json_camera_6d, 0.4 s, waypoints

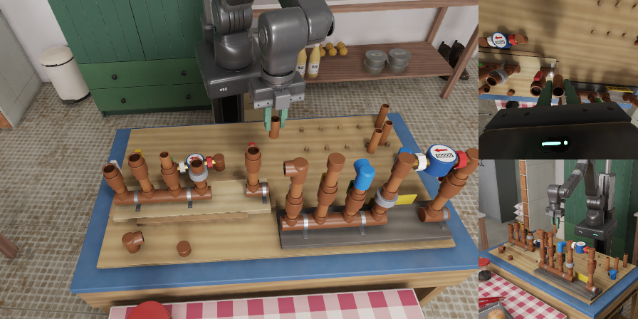R 83 -85 755, 4 66 75, 97 -19 12, 23. Base. Camera 763, -3 -66 -75
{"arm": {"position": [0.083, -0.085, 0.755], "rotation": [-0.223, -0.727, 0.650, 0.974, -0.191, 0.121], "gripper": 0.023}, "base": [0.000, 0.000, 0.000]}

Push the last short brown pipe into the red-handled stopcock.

{"arm": {"position": [0.034, -0.064, 0.718], "rotation": [-0.061, -0.749, 0.659, 0.998, -0.066, 0.017], "gripper": 0.000}, "base": [0.000, 0.000, -0.001]}
